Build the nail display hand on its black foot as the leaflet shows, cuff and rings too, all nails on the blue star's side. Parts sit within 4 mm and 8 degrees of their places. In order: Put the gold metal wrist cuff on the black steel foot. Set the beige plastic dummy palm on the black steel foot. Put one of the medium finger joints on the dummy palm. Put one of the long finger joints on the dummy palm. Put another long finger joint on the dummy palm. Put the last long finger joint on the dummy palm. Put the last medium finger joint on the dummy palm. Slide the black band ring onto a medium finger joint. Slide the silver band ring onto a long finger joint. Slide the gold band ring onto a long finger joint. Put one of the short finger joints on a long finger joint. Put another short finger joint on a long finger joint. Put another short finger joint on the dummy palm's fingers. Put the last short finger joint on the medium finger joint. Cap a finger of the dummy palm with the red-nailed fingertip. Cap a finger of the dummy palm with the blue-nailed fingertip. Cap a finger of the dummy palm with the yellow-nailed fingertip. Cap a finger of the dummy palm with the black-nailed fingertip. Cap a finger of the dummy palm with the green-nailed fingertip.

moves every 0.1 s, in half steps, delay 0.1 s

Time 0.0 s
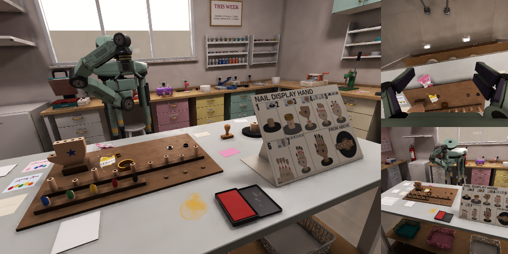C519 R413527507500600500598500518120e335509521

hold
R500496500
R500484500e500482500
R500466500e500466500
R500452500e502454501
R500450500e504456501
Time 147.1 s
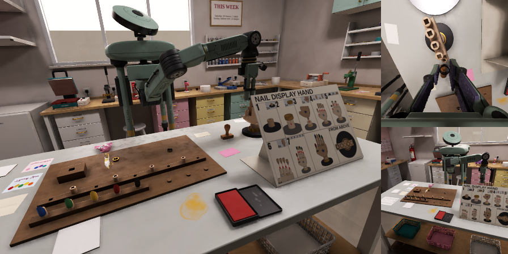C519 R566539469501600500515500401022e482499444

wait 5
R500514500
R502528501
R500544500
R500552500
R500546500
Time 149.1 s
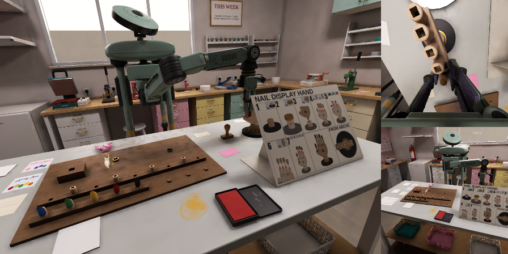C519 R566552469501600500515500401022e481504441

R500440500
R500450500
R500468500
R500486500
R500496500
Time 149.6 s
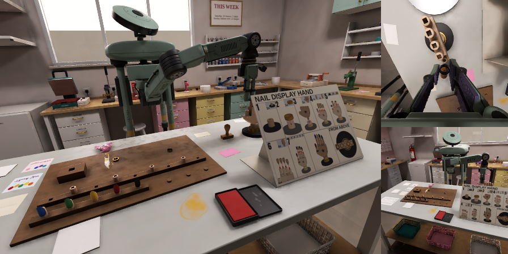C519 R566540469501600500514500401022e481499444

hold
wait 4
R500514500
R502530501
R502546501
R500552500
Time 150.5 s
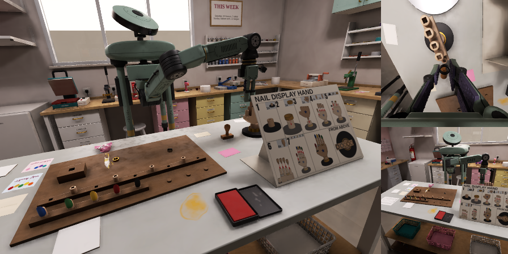C519 R566542469501600500515500401022e482500443

R498544499
R500530500
R500522500
R500516500
R500508500
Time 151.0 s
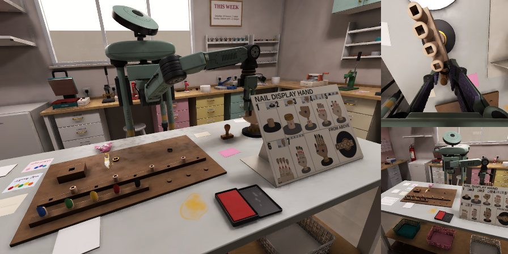C519 R566553469501600500515500401022e481504441

hold
hold
R502488501
R502470501
R500450500
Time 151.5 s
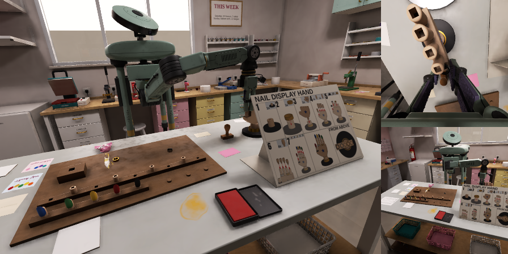C519 R566552469501600500514500401022e481504441

R500440500
R500450500
R500468500
R500484500
hold
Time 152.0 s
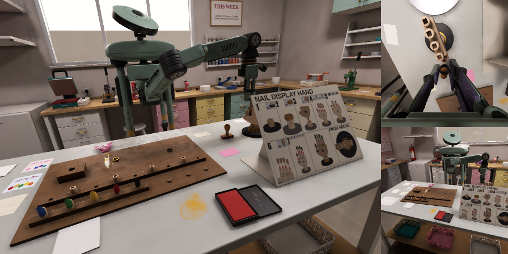C519 R567540469501600500514500401022e482499444

hold
hold
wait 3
R500514500
R503530500
R503546500
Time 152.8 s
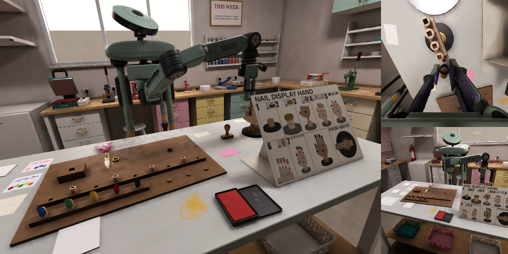C519 R567541469501600500514500401022e482499444

R502554501
R500544500
R500530500
R500520500
R500514500
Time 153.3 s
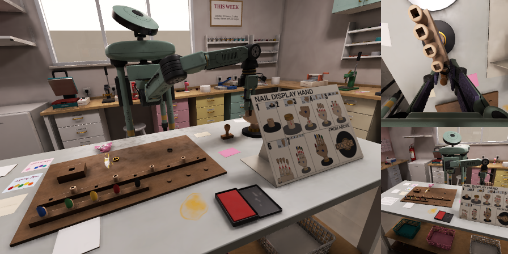C519 R567552469501600500514500401022e482504441

R500508500
R500506500
hold
hold
R500516500
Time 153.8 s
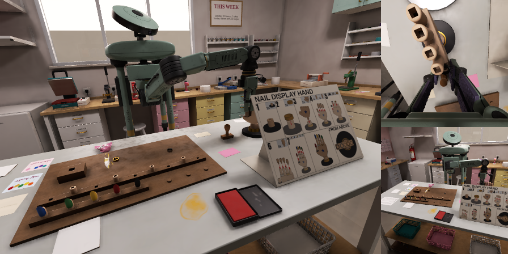C519 R567553469501600500514500401022e481504441

R500526500
R500532500
R503534500
R500522500
R500510500
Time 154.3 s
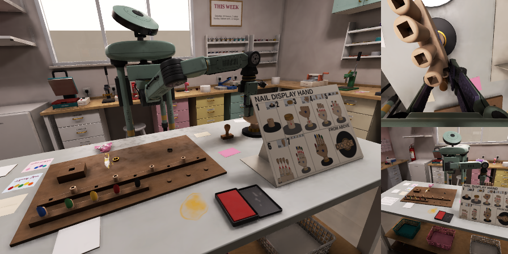C519 R567559469501600500514500401022e482507440

R500504500
hold
hold
R500502500500498500512
hold
hold
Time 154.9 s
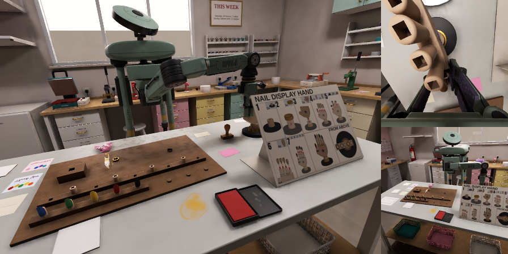C519 R567560469501600500515500401022e482507439

hold
hold
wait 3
R500490500500502500503
R500478500
R502462501500500500500
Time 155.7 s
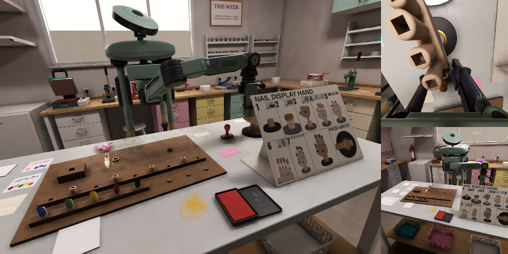C519 R567560469501600500515500401034e482507439

R497454500
R485450494
R467454484500498500500
R440474474502496501500
R416494462502496501500
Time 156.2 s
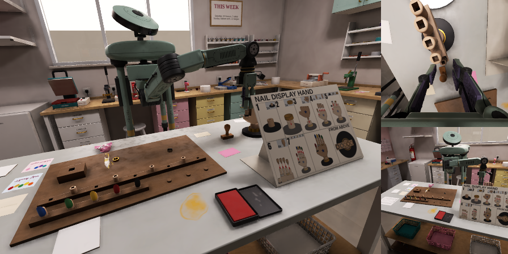C519 R564548468501600500515500401037e478502440

R407510458502496501500
R401520456500494503500
R401524459500494503500
R401526459502494501500
R403526457502494501500
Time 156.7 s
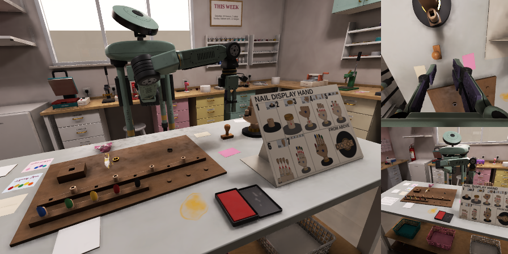C519 R539550457500600500520500402037e453503430

R403526457502494504500
R401528456502494504500
R401528456502494501500e397538496
R403526457502494501500e398540501
R400526458502494501500e400540510
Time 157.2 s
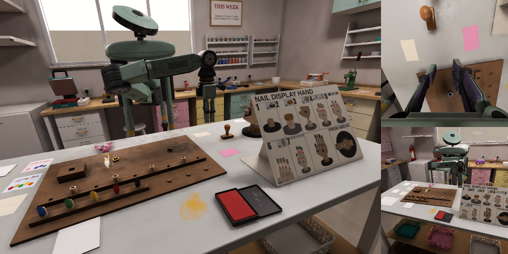C519 R513557446500600501525501403037e425510427

R404524459500494503500
R404526459500494503500
R404528459500494503500e401504542
R404530459502496501500e405500550
R417536465502496501500
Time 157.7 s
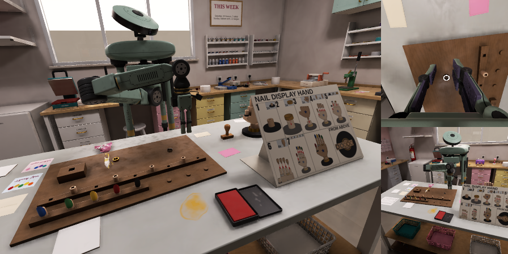C519 R486564434499600502531502405037e398518433

R432544471
R461542482500498503500
R485532494
R497522498
R500514500
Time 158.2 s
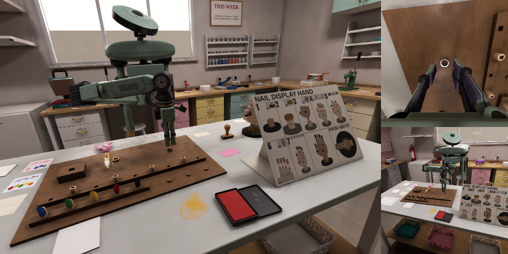C519 R472574428499600503533504406037e384525440

R500508500
R500504500
hold
hold
hold
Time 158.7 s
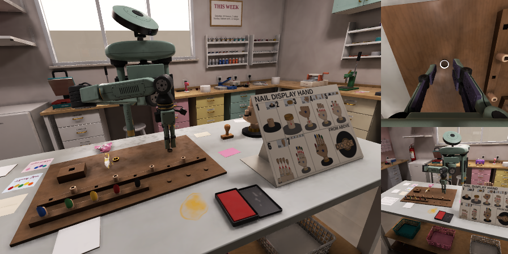C519 R472577428498600503533504406037e384526440

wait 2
R502516501
R500530503
R500534503
R499526502
R500514500
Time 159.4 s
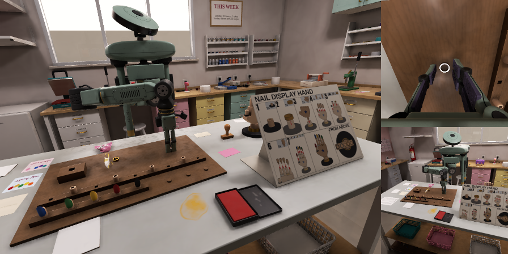C519 R472582429498600503533504406037e384528440

hold
hold
R500500500
R500500500500500500463
hold
hold
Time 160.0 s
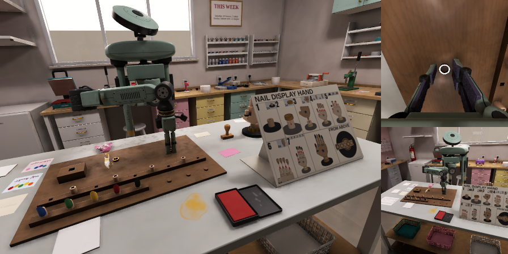C519 R472583429498600503533504406032e384529440

hold
hold
hold
hold
hold
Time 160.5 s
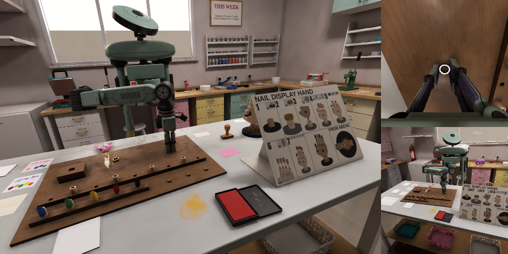C519 R472583429498600503533504406021e384529440

R500492500
R502482501
R512462504
R526444509
R546434518
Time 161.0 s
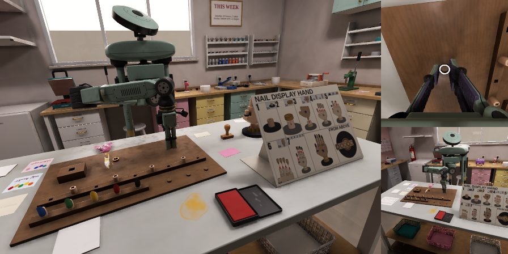C519 R473577429498600503533504406021e385526439

R568432529
R580440535498500499500
R584448538
R586450537
R586452537
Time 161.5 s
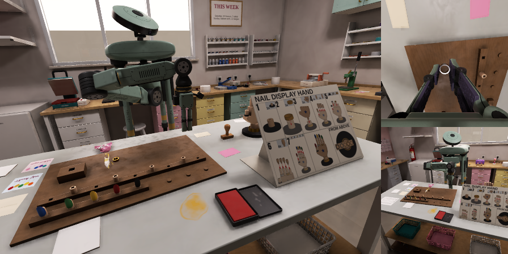C519 R493561437498600502533503406021e402514432

R586452537
R588452538498498499500
R586454537
R587452540
R585452539500500497500e595486501
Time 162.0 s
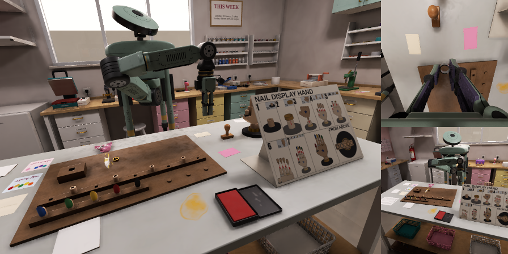C519 R516548448498600502534502406021e427503430

R588450538e602500502
R586454537e598490514
R586452537498500499500e595476526
R585452539
R586454537
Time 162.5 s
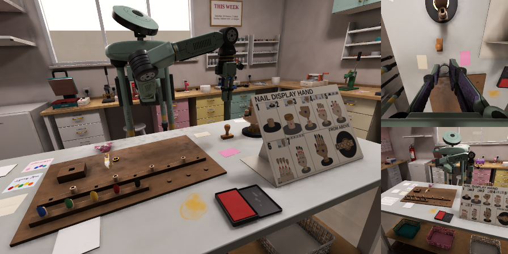C519 R540534458499600501534502406021e454498433

R586454537498500499500
R586452537
R586456537497500498500
R585462536
R573476532
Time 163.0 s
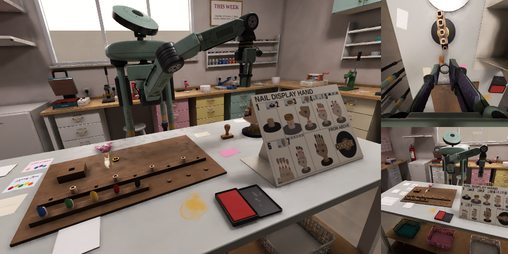C519 R563522468499600501534501406021e479492446

R554496524
R533514512
R515524503
R503522500
R500514497
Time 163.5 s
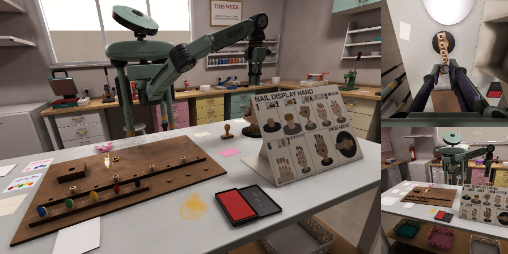C519 R573523473499600500534500406021e491493455

R500508497
R500504500
R500502500
hold
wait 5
R499514502
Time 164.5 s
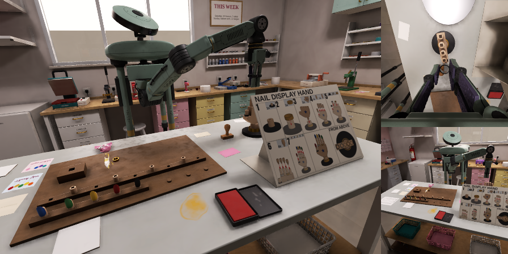C519 R573525473499600500534500406021e491494454

R499530502
R500544500
R500552500
R500546500
R500532500
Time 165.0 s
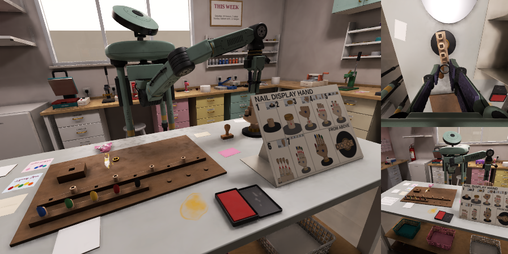C519 R573534473499600500534500406021e490497451

R499520502
R500514500
R500508500
hold
R500500500
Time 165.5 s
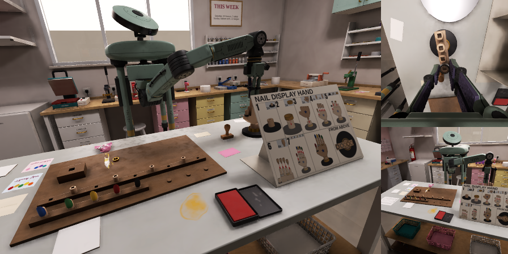C519 R573539473499600500534500406021e489500449

hold
R500502500
R500514500
R500530500
R500538500
R500538500
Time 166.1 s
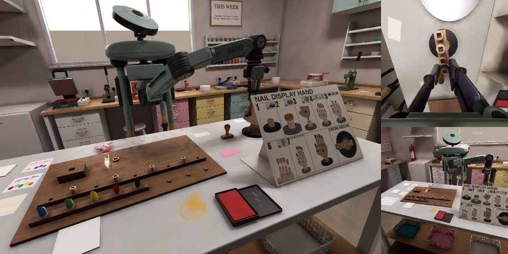C519 R573543473499600500534500406021e489501448

R500530500
R500518500
R500508500
hold
hold
R500502500500500500513
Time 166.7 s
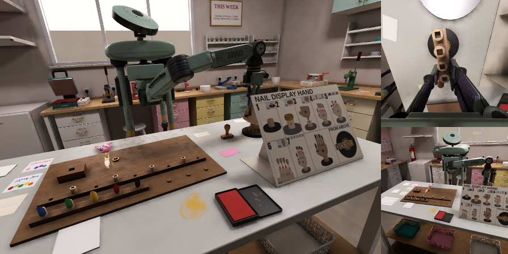C519 R573549473500600500534500406021e489504446

hold
hold
hold
hold
hold
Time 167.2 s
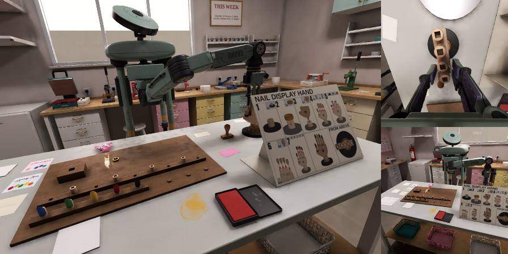C519 R573549473500600500534500406034e489504446

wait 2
R500486500
R500470500
R500450500
R497436500
R483438493500498500500
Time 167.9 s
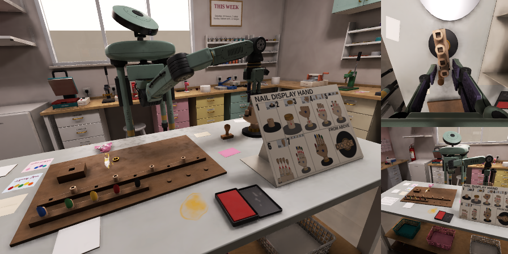C519 R573543473500600500534500406034e489501448

R466450486500496500500
R437474475500494500500
R411492466500492500500
R400510461502492501500
R399522460502490501500
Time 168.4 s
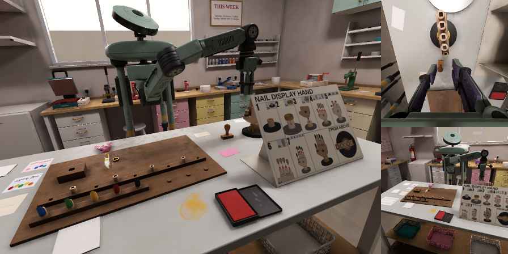C519 R560533468500600500538499407034e477496443

R399526460502490501500
R396526460500490503500
R396526460500488503500
R396528460503488502500
R399528460503488502500
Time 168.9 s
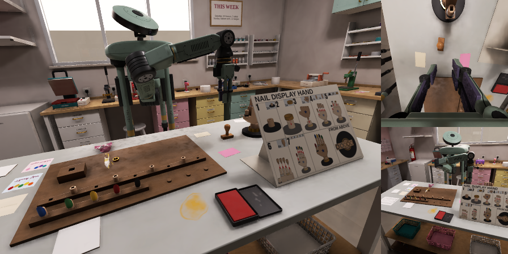C519 R533539457501600500546499411034e449500431

R399526460500488503500
R396526460500486503500
R394526459502486501500e389530504
R394528459502486501500e383518520
R396526460502486501500e382506534
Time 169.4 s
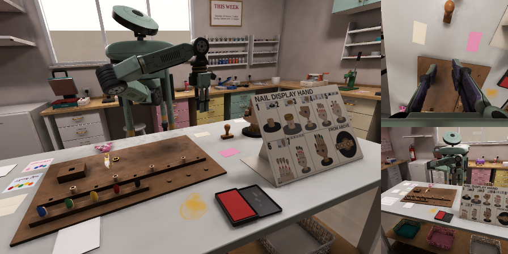C519 R505546447500600501557500418034e420509428

R396526460502486504500e388508540
R399526460500488503500e394506549
R399526460502488501500e400510554
R399524460502488501500e404508562
R399526462502488501500e415508564
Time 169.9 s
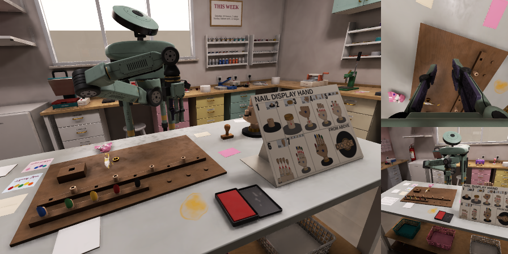C519 R478553436500600502566502425034e390512440

R397526461500488503500e420504571
R399524460499488502500e429504572
R400524461500488500500e437514568
R396526460502488501500e444504571
R397526458502490501500e455506563
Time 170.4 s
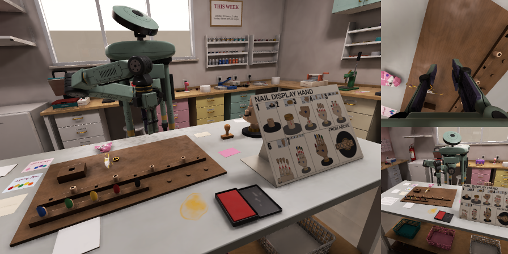C519 R450559425500600503574502433034e369515458

R400526461499490502500e460518555
R402530462499490502500e468506556
R410538465499492502500e476502547
R429542472499494502500
R458540483
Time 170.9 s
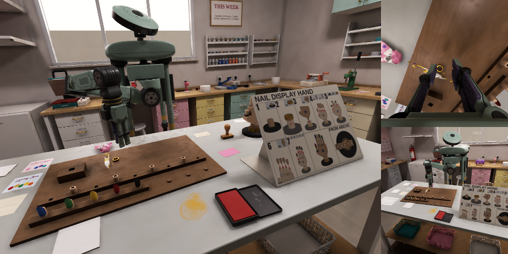C519 R424568415499600504580503440034e358518474

R483534493500498500500
R497524498
R500514500
R502508501499500502500
hold
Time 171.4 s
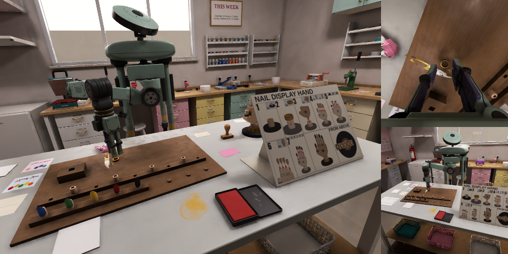C519 R418576413499600504581503442034e356522476

hold
hold
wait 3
R500516500
R500532500
R500534500
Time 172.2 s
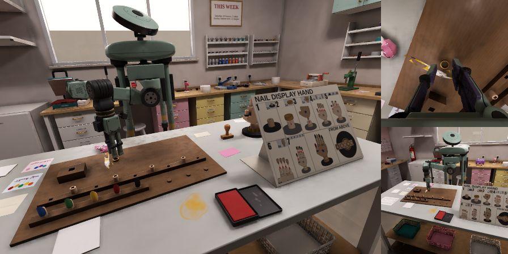C519 R418577413499600503581503442034e356523476

R501526498
R500514500
R500504500
hold
hold
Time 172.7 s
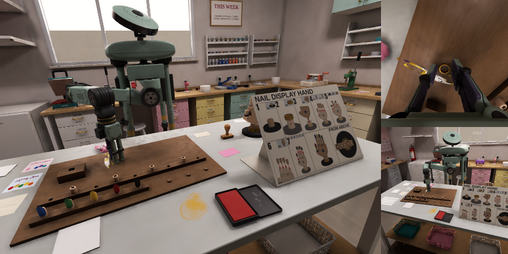C519 R418583413499600503581503442034e356526476

hold
hold
R500500500500500500466
hold
hold
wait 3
